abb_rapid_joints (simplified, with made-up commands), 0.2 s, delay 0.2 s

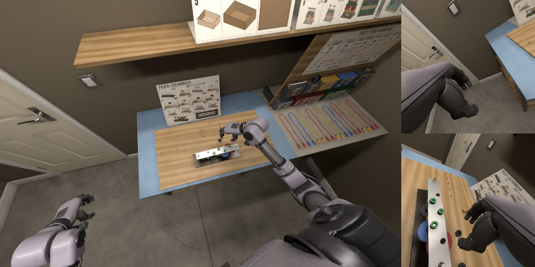R joints -5 33 112 48 -69 -23, 447 -345 152, 2 1 -100, 83 56 2, 44, tips 15 17 124, 23 77 125, 5 76 125, -11 40 66, -27 38 59. L joints -9 36 122 26 -72 19, 441 389 206, 0 0 -100, -100 0 0, 44, tips 15 -18 124, 23 -76 126, 5 -76 125, -13 -76 122, -34 -77 109. Torso joints 797. Base. Head -29 62. Camera 216 -32 871, 41 -23 -88, -49 -87 0
T_ROB_R: MoveAbsJ [-4.7,32.8,112.5,48.3,-68.5,-22.7], v10, fine, tool0;
T_ROB_R: g_MoveTo 44.1;
T_ROB_R: Set_thumb [14.8,17.4,124.4];
T_ROB_R: Set_index [23.2,76.9,125.4];
T_ROB_R: Set_middle [5.0,76.1,125.1];
T_ROB_R: Set_ring [-11.3,39.9,65.5];
T_ROB_R: Set_little [-27.2,38.1,59.0];
T_ROB_L: MoveAbsJ [-8.7,36.4,122.1,25.7,-72.1,19.3], v10, fine, tool0;
T_ROB_L: g_MoveTo 43.7;
T_ROB_L: Set_thumb [14.8,-17.5,124.3];
T_ROB_L: Set_index [23.1,-76.4,125.6];
T_ROB_L: Set_middle [5.0,-76.0,125.2];
T_ROB_L: Set_ring [-13.4,-76.2,121.7];
T_ROB_L: Set_little [-34.3,-76.9,109.5];
Set_torso [796.9];
Set_base [0.0,0.0,0.0];
Set_head [-29.3,61.9];

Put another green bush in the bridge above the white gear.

T_ROB_R: MoveAbsJ [-0.3,37.5,95.8,52.9,-59.4,-25.1], v400, fine, tool0;
T_ROB_R: g_MoveTo 44.5;
T_ROB_R: Set_thumb [15.0,18.0,124.4];
T_ROB_R: Set_index [23.2,76.9,125.3];
T_ROB_R: Set_middle [5.0,76.3,125.2];
T_ROB_R: Set_ring [-11.5,39.8,65.5];
T_ROB_R: Set_little [-27.4,38.1,59.2];
T_ROB_L: MoveAbsJ [-8.6,36.2,122.0,25.6,-72.2,19.2], v10, fine, tool0;
T_ROB_L: g_MoveTo 43.9;
T_ROB_L: Set_thumb [14.4,-16.9,124.1];
T_ROB_L: Set_index [23.5,-76.4,125.7];
T_ROB_L: Set_ring [-13.6,-76.0,121.7];
T_ROB_L: Set_little [-34.7,-76.6,109.5];
Set_base [0.0,0.2,0.0];
Set_head [-29.2,61.8];
